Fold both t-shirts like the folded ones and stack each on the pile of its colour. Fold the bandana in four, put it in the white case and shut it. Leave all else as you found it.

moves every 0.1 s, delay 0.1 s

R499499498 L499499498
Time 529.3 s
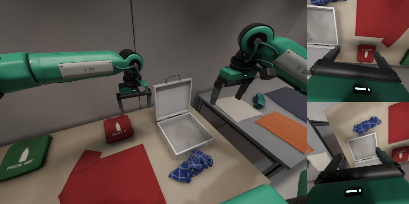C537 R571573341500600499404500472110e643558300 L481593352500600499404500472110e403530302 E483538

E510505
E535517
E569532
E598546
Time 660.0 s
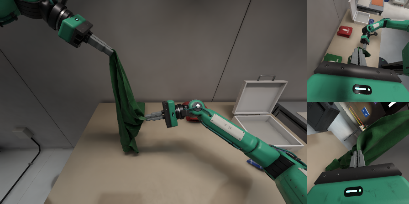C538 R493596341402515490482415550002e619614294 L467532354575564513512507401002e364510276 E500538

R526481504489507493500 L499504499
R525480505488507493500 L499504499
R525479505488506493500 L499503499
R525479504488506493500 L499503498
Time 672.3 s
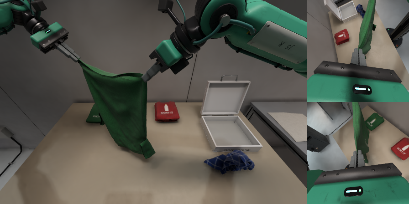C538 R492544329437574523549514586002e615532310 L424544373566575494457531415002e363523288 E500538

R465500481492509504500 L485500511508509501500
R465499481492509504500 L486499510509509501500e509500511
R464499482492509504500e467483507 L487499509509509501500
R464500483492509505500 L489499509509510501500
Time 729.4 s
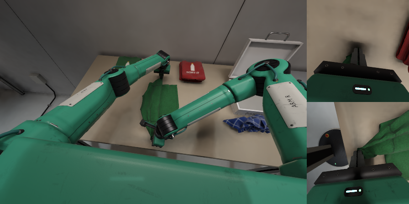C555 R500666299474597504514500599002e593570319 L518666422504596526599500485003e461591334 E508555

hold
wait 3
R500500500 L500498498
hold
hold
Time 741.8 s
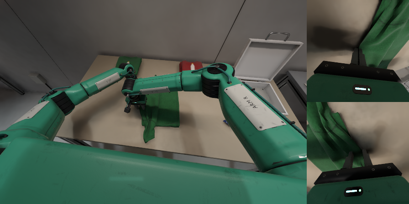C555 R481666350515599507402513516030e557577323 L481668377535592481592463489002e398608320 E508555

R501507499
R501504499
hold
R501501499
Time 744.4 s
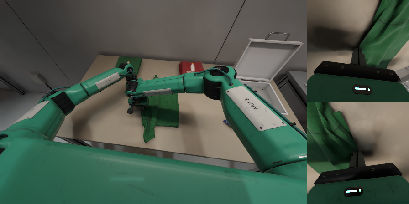C555 R483669349513599506402512515003e559579322 L482668377535592481592463489002e398608320 E508555

R495484499501500499500 L496485500502500502500
R492479500501500498500 L494481500502500503500
R489477500 L491480500502500504500
R487479500500500498500 L488480500502500504500
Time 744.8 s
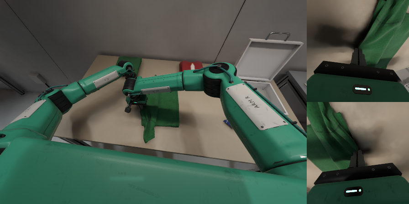C555 R481664350515599508402514515003e557576323 L480663377532593483593466488002e396605320 E508555

R485481501500500498500 L485482501501500503500
R483483502 L484483502501500503500
R483486501500500499500 L483485502
R486489501 L485488501501500502500
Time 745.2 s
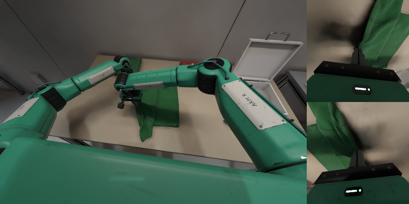C555 R474656350517598508402516515003e550572323 L474656378528595485595470488002e392601320 E508555

R489492501 L489492500
R492495500 L492494500
hold
R500498499
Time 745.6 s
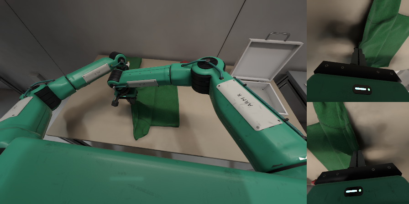C555 R469653351518598508403517515003e545571322 L468653378526595486595472488002e389598319 E508555

L501499499
hold
hold
hold
B500502500
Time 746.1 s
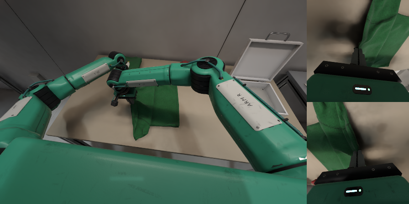C555 R469652351518598508403517515003e545571322 L468652378526595485595472488002e388598319 E508555

B500511499
R500500499500500499500 B500525499
L498500499500500500500 B500539499
B500549499
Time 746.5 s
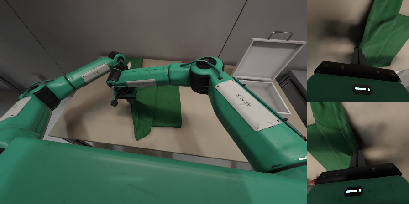C555 R468653352518598508403517515003e544571322 L467652379526596486595473488002e388598319 E508555

R497499499 B500552499
B500548500
B500539500
B500525499
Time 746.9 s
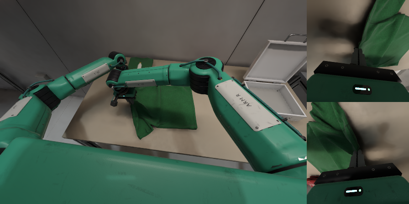C555 R469653351519598508403518515003e547571321 L468653378526595485595472488002e392598319 E508555

hold
R504498499500500501500
hold
hold
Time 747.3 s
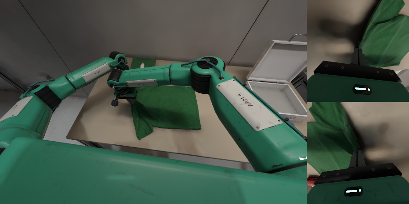C555 R469652351518598508403517515003e544570322 L468652378526596485595472487002e389598320 E508555

hold
R498500498
hold
L502498499
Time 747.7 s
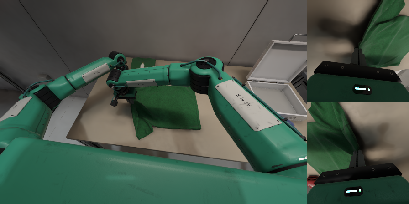C555 R469653351519598507403517515003e544571322 L468653378526595485595472488002e389598319 E508555

hold
R501499499
hold
R498500499 L498500499
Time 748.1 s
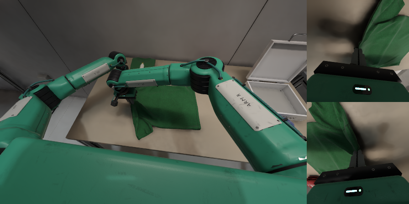C555 R469653351519598508403517515003e544571322 L468652378526595485595472488002e388598319 E508555

R495502499 L495502499
R491506499500500501500 L491506499
R488509499501500502500 L488509500
R488511499501500502500 L486512500
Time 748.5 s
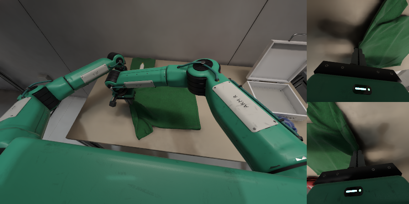C555 R466655352518598507403517515003e542572321 L465654379526595485595472487002e387598319 E508555

R488512499501499502500 L487513500
R490514500501499502500 L489514499
R491515500501500503500 L491515499
R493515500 L493515499
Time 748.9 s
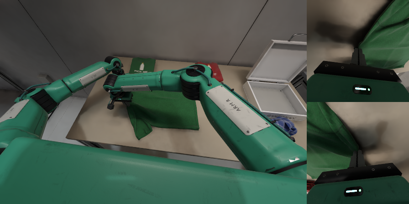C555 R461661352515598509402514515003e537576320 L460661379526595485595472488002e385600316 E508555

R495513499500500502500 L494513500501500501500
R497510499 L496510500
R498507499 L498507499
R499504499500500501500 L499503499
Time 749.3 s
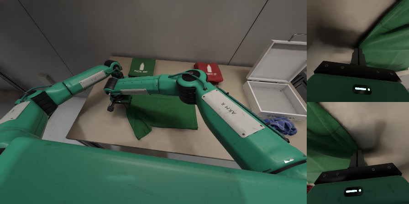C555 R458666352513599509402511515003e535580318 L457666379526596486595473487002e385601315 E508555

L500501499
hold
hold
hold
R500499499501500500511 L500498499500500500512
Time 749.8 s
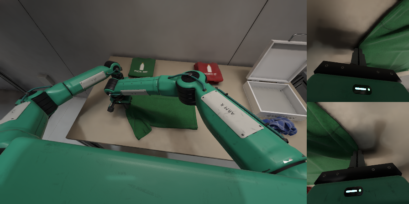C555 R458667352512599508402511515003e534581318 L457667379525596486595473487002e385602315 E508555

R499496499501500500529 L498496499500500500530
R497487498500500501500 L492486501501501501500
R497475498500500503503 L487475503501502502512
R501465498500501504500 L489466506502506503500
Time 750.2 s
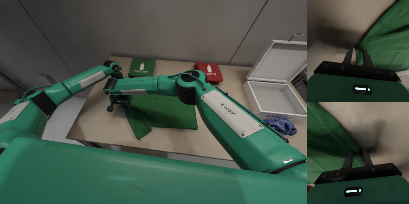C555 R457665352512599509402510515032e534580318 L456665379525596486595473487032e384601315 E508555

R509459498500504504500 L496462508504510504500
R522461498499509505500 L503465509505513504500
R533466498498512504500 L508471510506515503500
R539472498498515504500 L511477510506517502500
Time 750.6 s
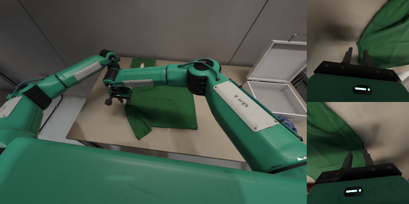C555 R461650352506599509402504521035e545571322 L453651383519598488594479473035e383594318 E508555

R541476498498516503500 L511480509506517502500
R544480498497517503500 L511484509506517502500
R545482498497517503500 L512485509506517502500
R546484498497518502500 L513487509506517502500
